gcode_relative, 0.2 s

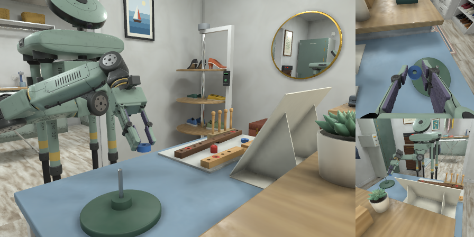R 771 -89 159, 70 -8 -71, -12 -99 0, 33. Base. Camera 1254 -393 315, -74 64 -19, 65 76 0

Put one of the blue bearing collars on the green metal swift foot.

G91 G1 X9.7 Y-43.4 Z2.8 A-0.1 B0.0 C-2.7 S0.4
